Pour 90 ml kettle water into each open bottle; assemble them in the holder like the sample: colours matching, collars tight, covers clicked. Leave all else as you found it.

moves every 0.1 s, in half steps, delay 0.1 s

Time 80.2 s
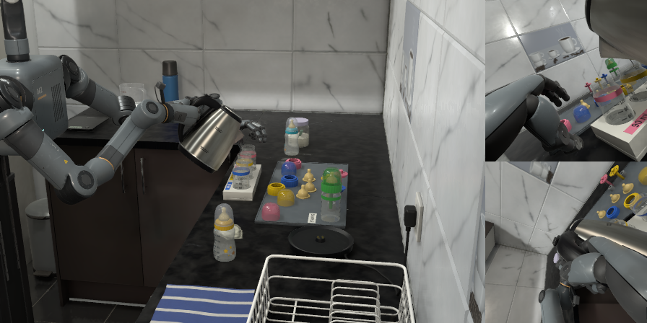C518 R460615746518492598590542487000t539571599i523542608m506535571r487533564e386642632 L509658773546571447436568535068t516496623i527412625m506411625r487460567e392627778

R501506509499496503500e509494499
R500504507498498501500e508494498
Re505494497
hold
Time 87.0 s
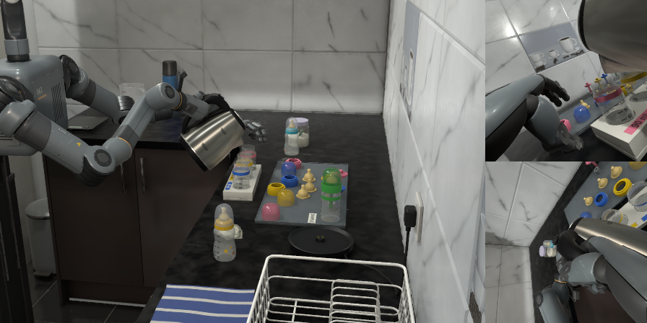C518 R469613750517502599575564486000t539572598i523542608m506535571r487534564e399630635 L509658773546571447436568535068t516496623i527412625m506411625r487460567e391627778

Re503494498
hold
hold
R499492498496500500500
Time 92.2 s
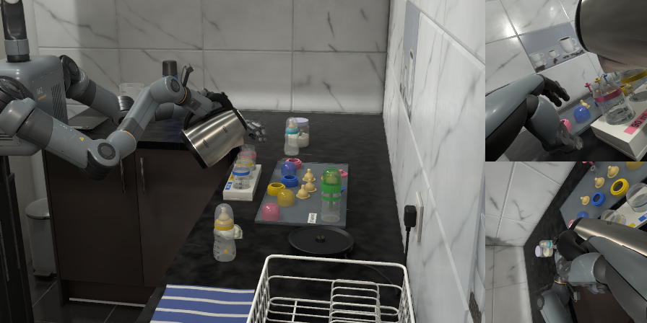C518 R470612750517504598573567485000t539572598i523541607m506535571r487534564e400628635 L509658773546571447436568535068t516496623i527412625m506411625r487460567e391627778

R485502495e491512489
Re499502494
R497494499496500498500
hold
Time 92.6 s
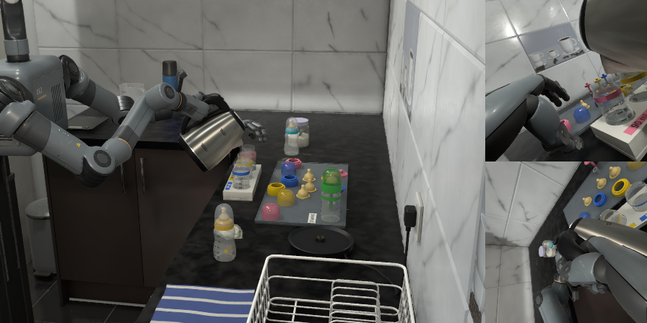C518 R468613749517501599575564486000t539572598i523541607m506535571r487534564e399631634 L509658773546571447436568535068t516496623i527412625m506411625r487460567e391627778

hold
hold
hold
hold
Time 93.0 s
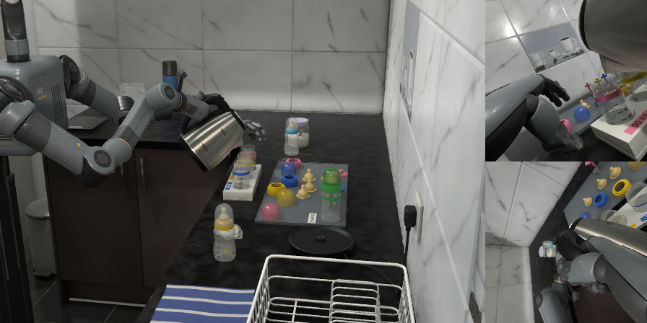C518 R468613749517501599576564486000t539572598i523541607m506535571r487534564e399631634 L509658773546571447436568535068t516496623i527412625m506411625r487460567e391627778

hold
hold
hold
R501490502495500503500
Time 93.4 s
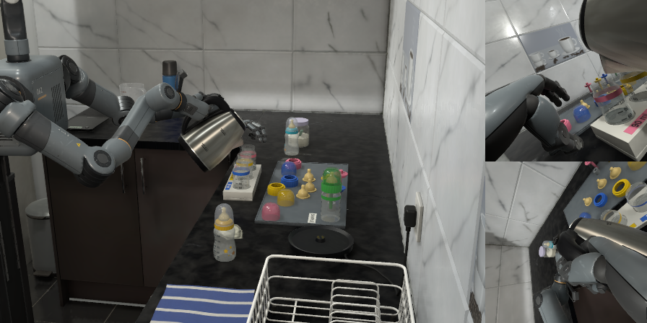C518 R468613749517501599576564486000t539572598i523541607m506535571r487534564e399631634 L509658773546571447436568535068t516496623i527412625m506411625r487460567e391627778

R507486503494500506500e514480503
R508482505492500507500e516476504
R507486503492500507500e515478505
R503488501494500506500e511482503
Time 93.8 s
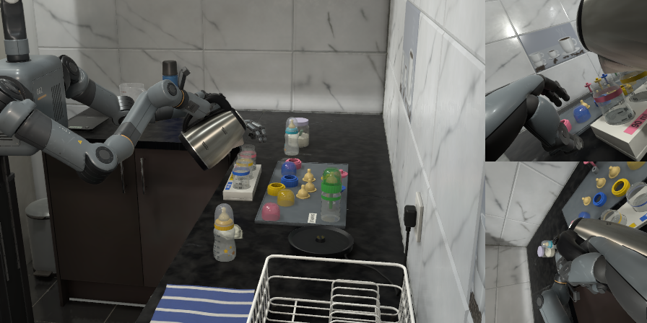C518 R470612750517504599573567485000t539572598i523541607m506535571r487534564e401627636 L509658773546571447436568535068t516496623i527412625m506411625r487460567e391627778

R500492500495500503500e507488500
R500490500494500501500e505490501
R500490500494500501500e505490501
R499492498495500503500e504492500
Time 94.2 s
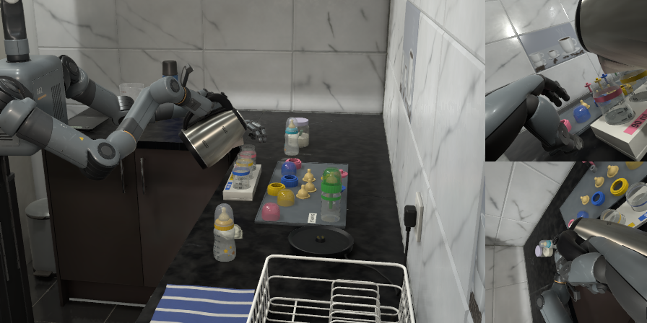C518 R471611751517505598571569484000t539572598i523541607m506535571r487534564e402626636 L509658773546571447436568535068t516496623i527412625m506411625r487460567e392627778

R499492498e504492500
Re504492500
R498492501496500500500
hold
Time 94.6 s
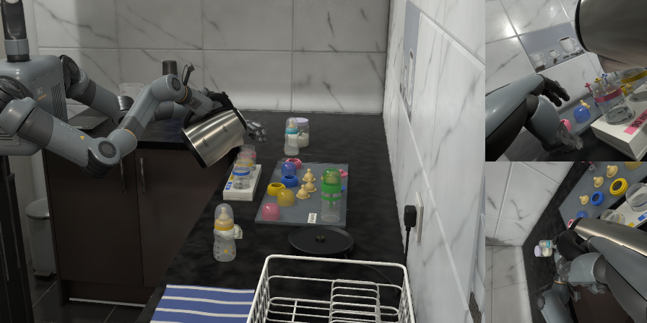C518 R472611751517506598570570484000t539572598i523541607m506535571r487534564e403625637 L509658773546571447436568535068t516496623i527412625m506411625r487460567e392627778

R497492499
R496494498496500500500
hold
hold
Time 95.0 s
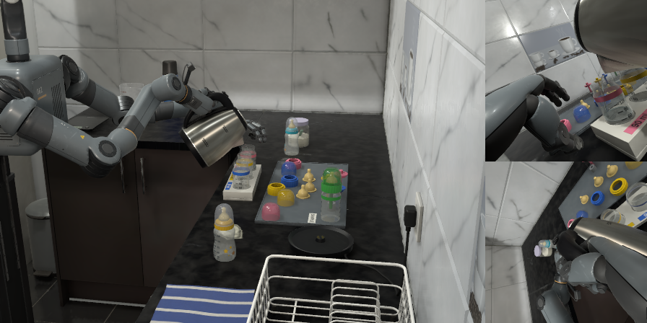C518 R472611751517506598569570484000t539572598i523541607m506535571r487534564e403625637 L509658773546571447436568535068t516496623i527412625m506411625r487460567e392627778

hold
R497494499
hold
Re507490496
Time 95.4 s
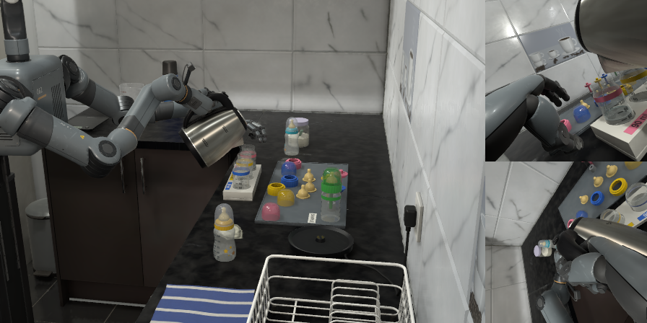C518 R472611751517506598569570484000t539572598i523541607m506535571r487534564e403625637 L509658773546571447436568535068t516496623i527412625m506411625r487460567e392627778

R497492499496500500500e508488493
R499492498495500503500e510484489
Re514480489
R499494498e513482490
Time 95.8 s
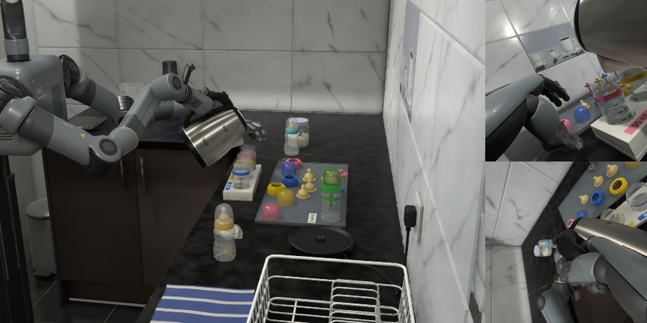C518 R472610751516507598568571484000t539572598i523541607m506535571r487534564e404622636 L509658773546571447436568535068t516496623i527412625m506411625r487460567e392627778

Re509488492
hold
hold
hold
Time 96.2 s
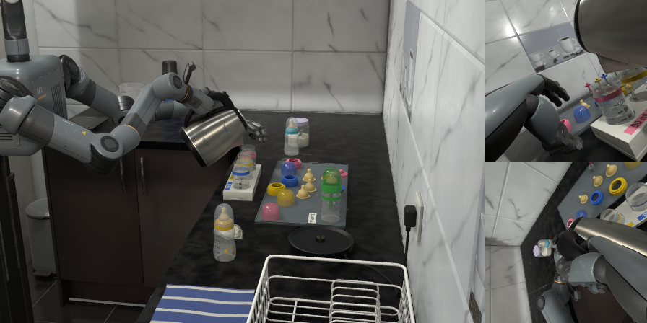C518 R472610751516507598568571484000t539572598i523541607m506535571r487534564e405622635 L509658773546571447436568535068t516496623i527412625m506411625r487460567e392627778

hold
hold
hold
hold
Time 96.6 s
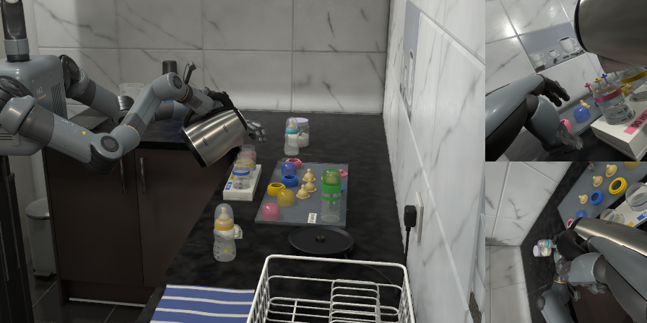C518 R472610751516507598568571484000t539572598i523541607m506535571r487534564e405622635 L509658773546571447436568535068t516496623i527412625m506411625r487460567e392627778

hold
hold
R499494498
hold
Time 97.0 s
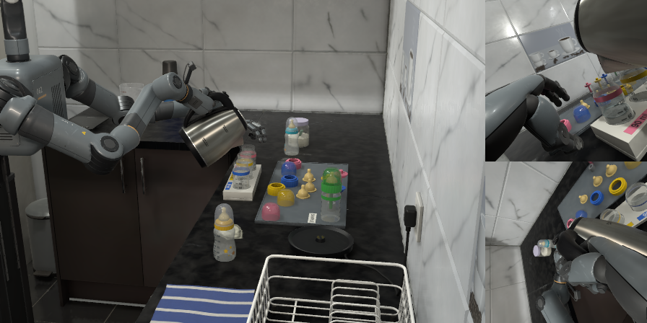C518 R472610751516507598568571484000t539572598i523541607m506535571r487534564e405622635 L509658773546571447436568535068t516496623i527412625m506411625r487460567e392627778

R499492498496500500500
hold
hold
hold
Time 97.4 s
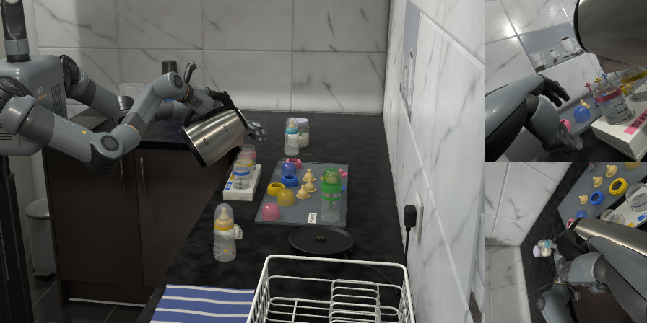C518 R473610751516507598568571484000t539572598i523541607m506535571r487534564e405621635 L509658773546571447436568535068t516496623i527412625m506411625r487460567e392627778

hold
hold
hold
hold
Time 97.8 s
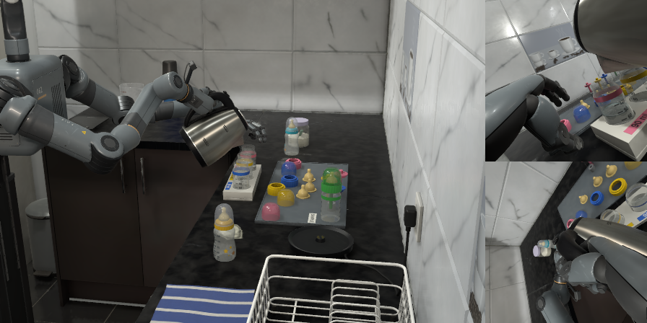C518 R473610751516507598568571484000t539572598i523541607m506535571r487534564e405621635 L509658773546571447436568535068t516496623i527412625m506411625r487460567e392627778

hold
hold
hold
R495496499
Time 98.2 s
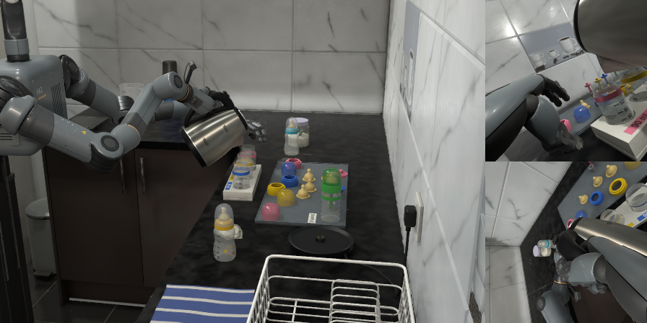C518 R473610751516507598568571484000t539572598i523541607m506535571r487534564e405621635 L509658773546571447436568535068t516496623i527412625m506411625r487460567e392627778

R491500496498500497500
R485502495498500492500
R482502494499500491500e494512487
R485500495499500494500e494510490
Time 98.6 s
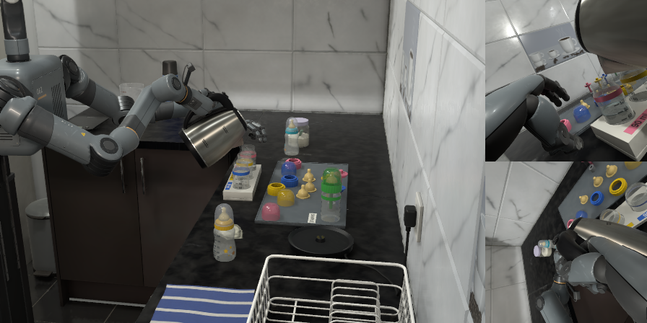C518 R471611751517506598571569484000t539572598i523541607m506535571r487534564e404624634 L509658773546571447436568535068t516496623i527412625m506411625r487460567e392627778

R491500496498500497500e498504492
Ri499492494e501498495
Ri499491493
Ri499491492
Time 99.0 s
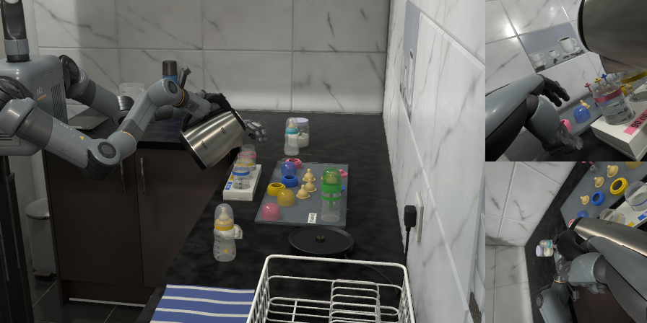C518 R470612750517504598572568485000t538572598i523541607m506535571r487534564e403625633 L509658773546571447436568535068t516496623i527412625m506411625r487460567e391627778

hold
R496494493i499492492
R496494486496500498500
R493494474
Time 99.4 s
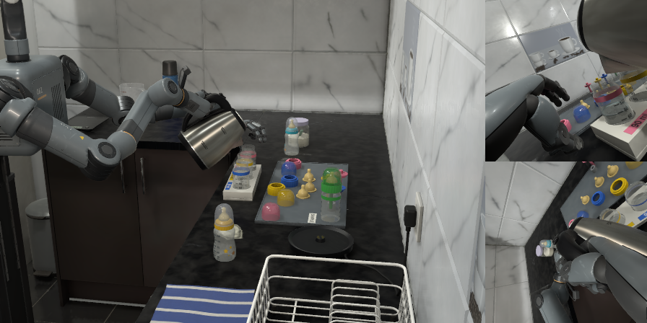C518 R470612749517504599572568485000t539572598i523539604m506535570r487534564e403626632 L509658773546571447436568535068t516496623i527412625m506411625r487460567e391627778

R492496463e496506467
R489496455e496508458
R487494452e495508454
R488494449e493508453
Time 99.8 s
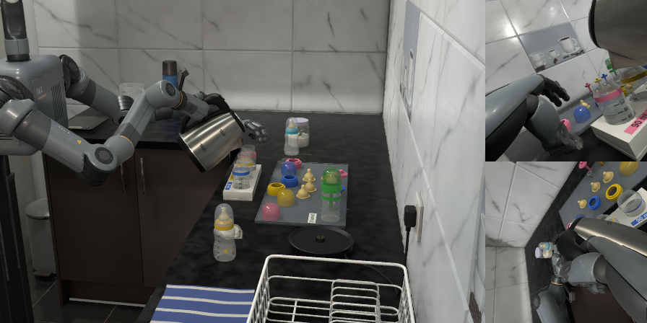C518 R468612741517503598573567485000t538572597i523539603m506535570r487534564e401628624 L509658773546571447436568535068t516496623i527412625m506411625r487460567e392627778

R489494451496498498500e493506453
R490496457e491506459
R492496460496500498500e486514473
R492494472e483516487
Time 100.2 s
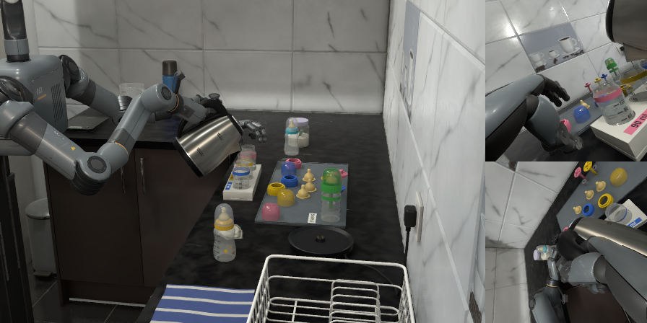C518 R467612730517503599573566485000t538572597i523539603m506535571r487534564e398631617 L509658773546571447436568535068t516496623i527412625m506411625r487460567e392627778

R494494483e488514496
Re495506499
hold
hold
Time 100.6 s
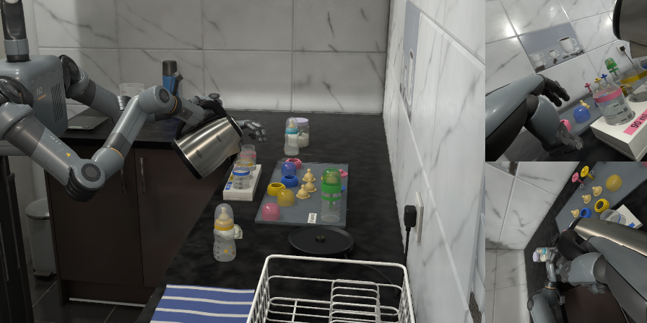C518 R466612728517503599573566485000t538573597i523539603m506535570r487534564e396634616 L509658773546571447436568535068t516496623i527412625m506411625r487460567e392627778

R497496499
hold
hold
R500492500496500500500
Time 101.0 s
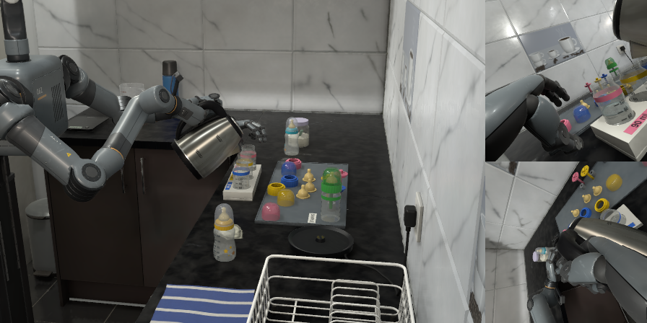C518 R466612728517503599573566485000t538573597i523539603m506535570r487534564e396634616 L509658773546571447436568535068t516496623i527412625m506411625r487460567e391627778

R503490501495500503500
R503488501495500503500
R504488500493500504500
R504488500494500506500
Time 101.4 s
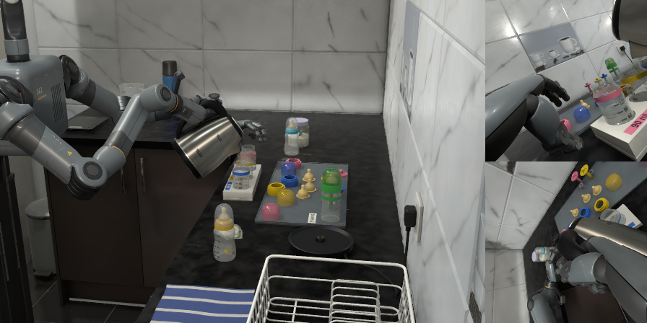C518 R467612729516505599572568485000t538573597i523539603m506535570r487534564e398632617 L509658773546571447436568535068t516496623i527412625m506411625r487460567e391627778

R503490501
R501492502495500503500
R501492502e509490499
R500492500e508490498
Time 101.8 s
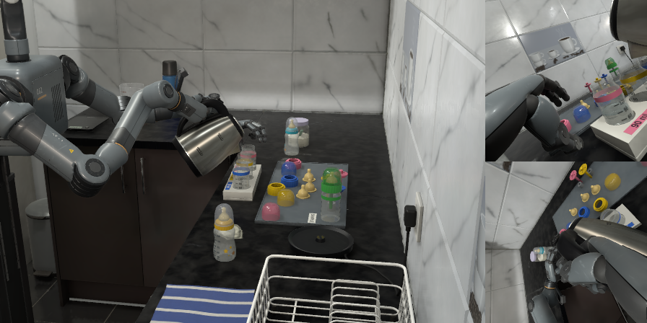C518 R469611729516506599569570484000t538573597i523539603m506535570r487534564e400631618 L509658773546571447436568535068t516496623i527412625m506411625r487460567e391627778

R499492498494500501500e506492499
R499492498495500503500e506492499
R500492500e506492499
R500492500e506492499
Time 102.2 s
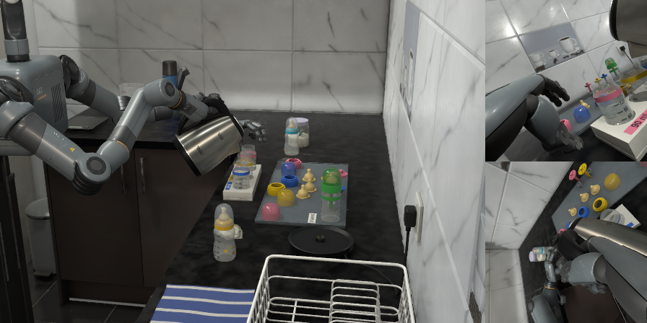C518 R469610729516507598568571484000t538573597i523539603m506535570r487534564e400630618 L509658773546571447436568535068t516496623i527412625m506411625r487460567e391627778

R500492500494500501500e506492499
R500492500495500503500e506492499
Re506492499
R498492501
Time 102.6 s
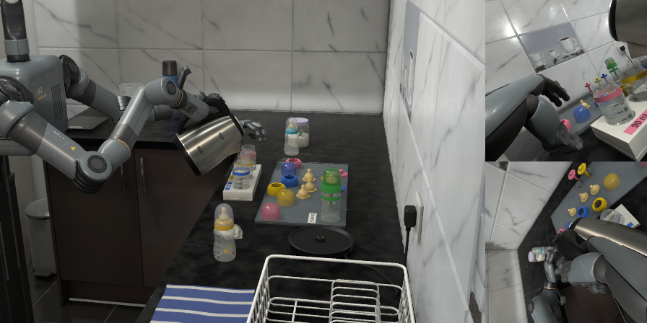C518 R470610729516507598567572484000t538573597i523539603m506535570r487534564e401629619 L509658773546571447436568535068t516496623i527412625m506411625r487460567e392627778

R500494500495500503500
R500492500
hold
R499492498496500500500
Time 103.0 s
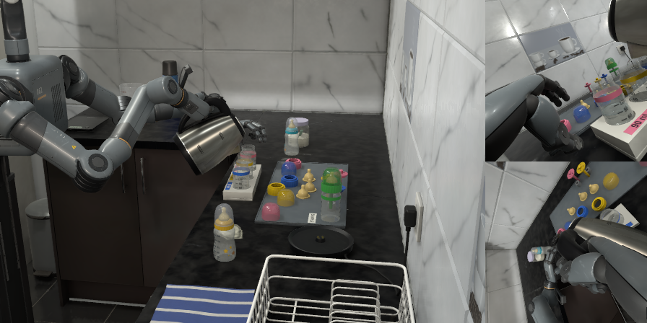C518 R470610729516508598566573483000t538573597i523539603m506535570r487534564e401628619 L509658773546571447436568535068t516496623i527412625m506411625r487460567e392627778

hold
hold
R497494499494500501500
hold
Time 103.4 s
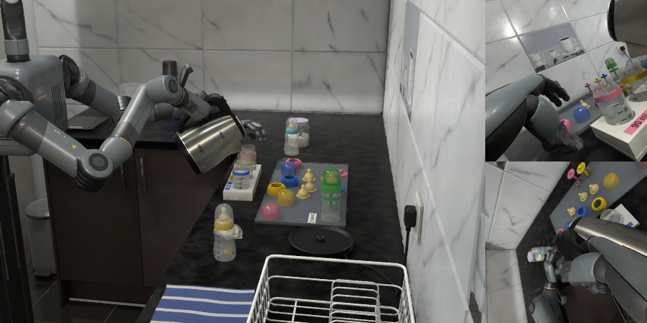C518 R471609729516508598566573483000t538573597i523539603m506535570r487534564e402628620 L509658773546571447436568535068t516496623i527412625m506411625r487460567e392627778

hold
hold
hold
hold
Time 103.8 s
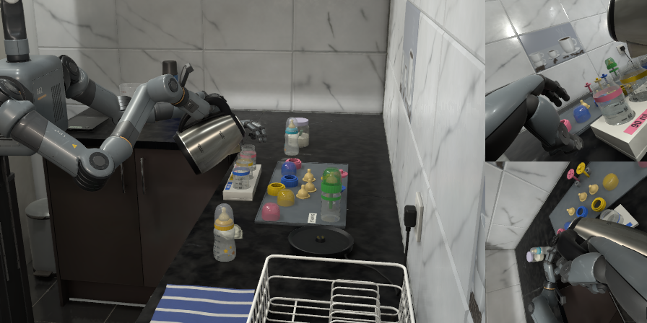C518 R471609729516509598566573483000t538573597i523539603m506535570r487534564e402628620 L509658773546571447436568535068t516496623i527412625m506411625r487460567e392627778

hold
R497494499497500502500
R500492500
R500492500497500502500
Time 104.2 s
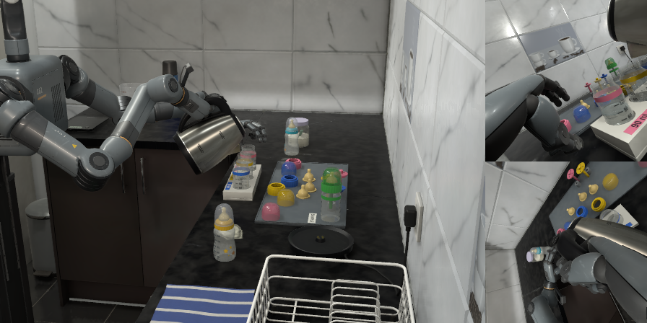C518 R471609730516509598565574483000t538573597i523539603m506535570r487534564e402627620 L509658773546571447436568535068t516496623i527412625m506411625r487460567e392627778

R500492500
hold
R497494499496500500500
hold
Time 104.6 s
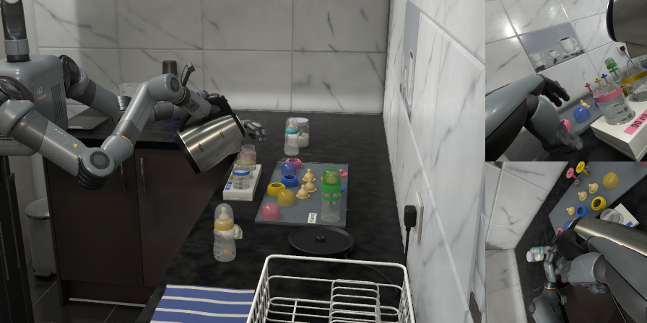C518 R471609730516509598565574483000t538573597i523539603m506535570r487534564e402627620 L509658773546571447436568535068t516496623i527412625m506411625r487460567e391627778

R496494498
hold
hold
hold
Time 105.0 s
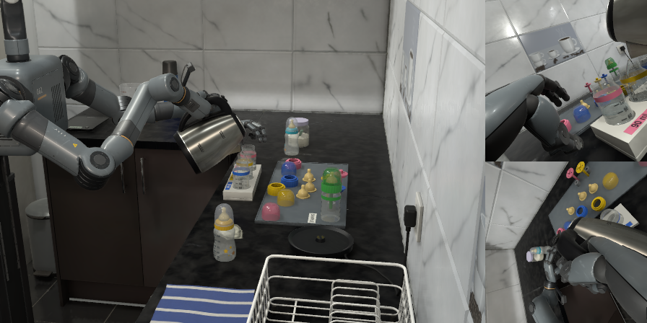C518 R471609730516509598565574483000t538573597i523539603m506535570r487534564e402627620 L509658773546571447436568535068t516496623i527412625m506411625r487460567e392627778

hold
R499494498
R500492500495500503500
R500492500
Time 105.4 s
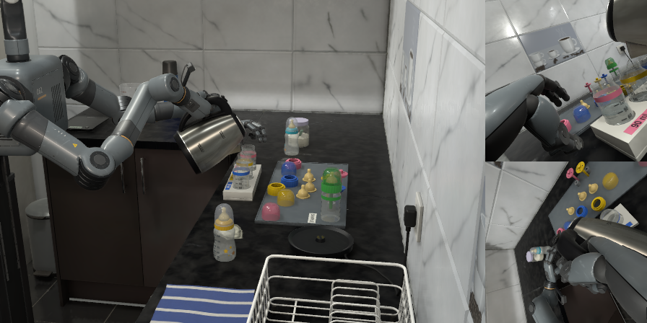C518 R471609730516509598565574483000t538573597i523539603m506535570r487534564e403627620 L509658773546571447436568535068t516496623i527412625m506411625r487460567e392627778

hold
R497494499
hold
hold
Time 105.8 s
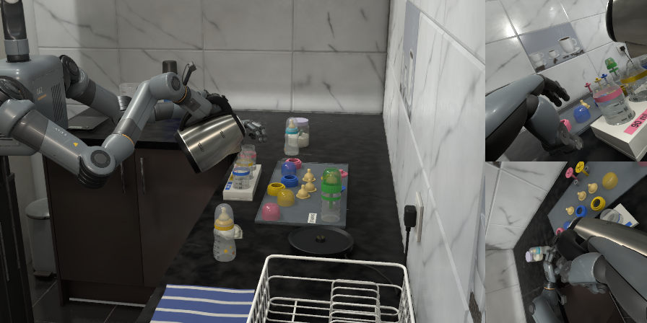C518 R472609730516510598564575483000t538573597i523539603m506535570r487534564e403626621 L509658773546571447436568535068t516496623i527412625m506411625r487460567e392627778

hold
hold
hold
R499494498495500503500
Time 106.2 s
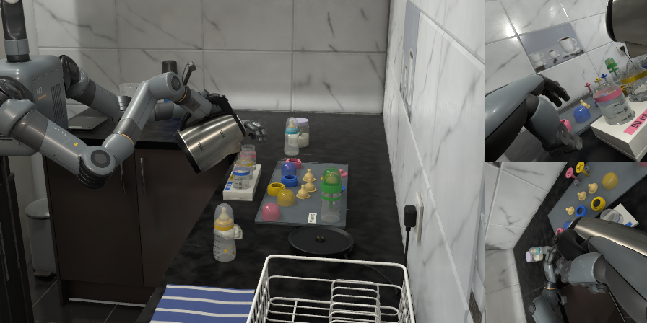C518 R472609730516510598564575483000t538573597i523539603m506535570r487534564e403626621 L509658773546571447436568535068t516496623i527412625m506411625r487460567e392627778

R500492500
R500492500e504492500
Re505492497
R499496498495500503500
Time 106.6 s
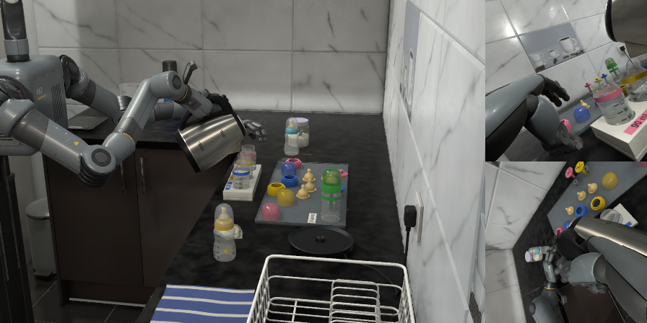C518 R472608730515510598563576482000t538573597i523539603m506535570r487534564e404625621 L509658773546571447436568535068t516496623i527412625m506411625r487460567e392627778

hold
hold
hold
hold
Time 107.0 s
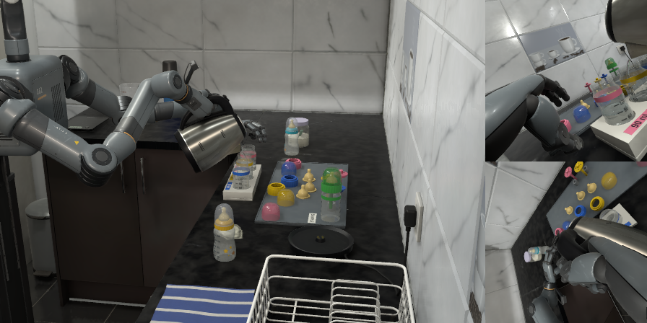C518 R473608730515511598562576482000t538573597i523539603m506535570r487534564e404625621 L509658773546571447436568535068t516496623i527412625m506411625r487460567e392627778

hold
hold
hold
hold
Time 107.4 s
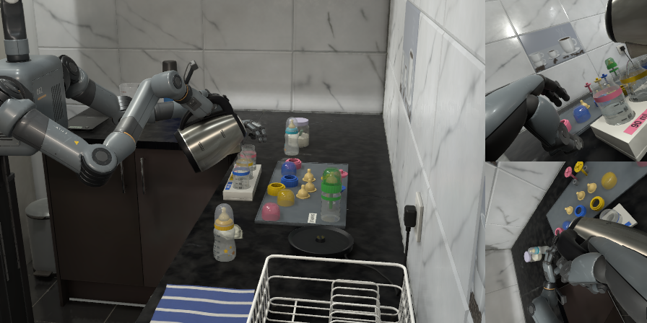C518 R472608730515511598562576482000t538573597i523539603m506535570r487534564e404625621 L509658773546571447436568535068t516496623i527412625m506411625r487460567e391627778

R497494499
hold
R499492498
R499492498497500502500
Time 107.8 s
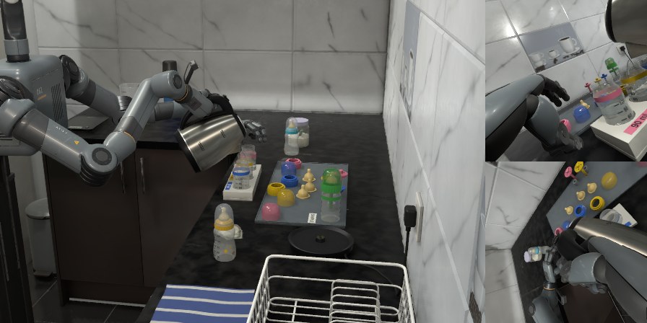C518 R473608730515511598562576482000t538573597i523539603m506535570r487534564e404625621 L509658773546571447436568535068t516496623i527412625m506411625r487460567e391627778

hold
hold
R497494499
hold
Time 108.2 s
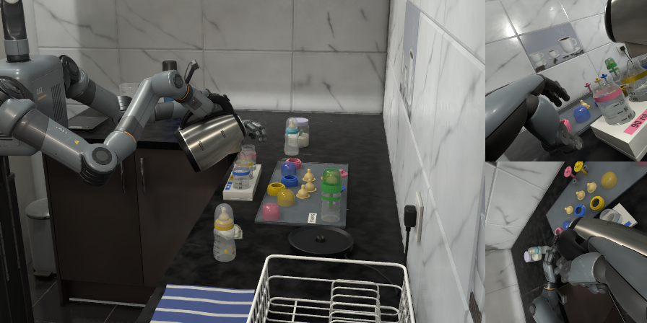C518 R473608730515510598562577482000t538573597i523539603m506535570r487534564e404625621 L509658773546571447436568535068t516496623i527412625m506411625r487460567e392627778

hold
hold
hold
hold
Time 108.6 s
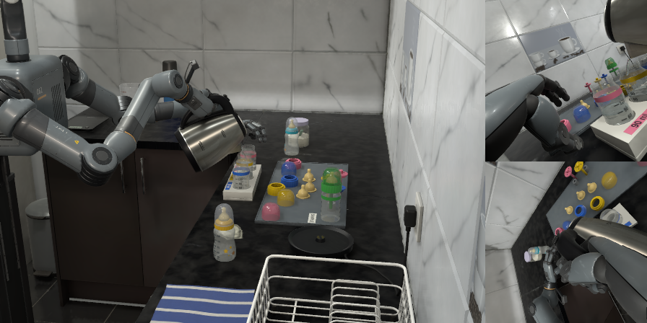C518 R473608730515510598562577482000t538573597i523539603m506535570r487534564e404625621 L509658773546571447436568535068t516496623i527412625m506411625r487460567e392627778

hold
R497494499
R497494499495500503500
R499494498
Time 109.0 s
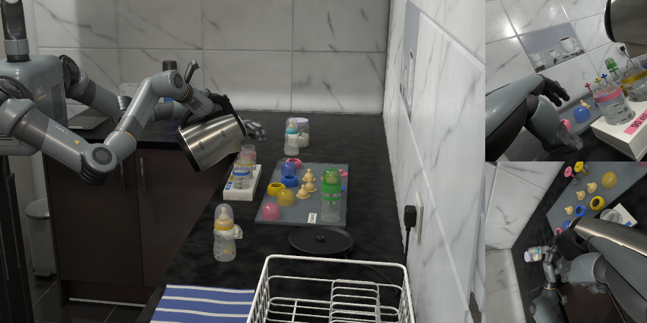C518 R473608730515511598562577482000t538573597i523539603m506535570r487534564e404624622 L509658773546571447436568535068t516496623i527412625m506411625r487460567e392627778

hold
R497494499
hold
hold
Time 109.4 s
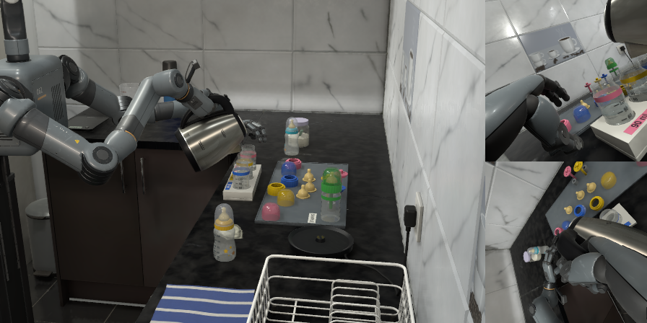C518 R473608730515511598561577482000t538573597i523539603m506535570r487534564e405624622 L509658773546571447436568535068t516496623i527412625m506411625r487460567e392627778

R491500496497500495500
R484504496499500491500
R482504494499500491500
R485500495499500494500
